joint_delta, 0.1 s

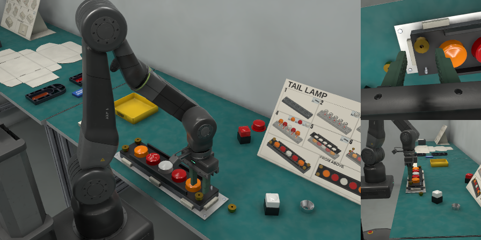R joints 25 18 118 0 44 160, 309 -186 99, 1 0 -100, 8 100 0, 40. Torso joints 410. Base. Camera -335 -735 902, 60 58 -55, 69 -73 -2

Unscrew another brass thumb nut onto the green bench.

R499508505504491563500 B500500500
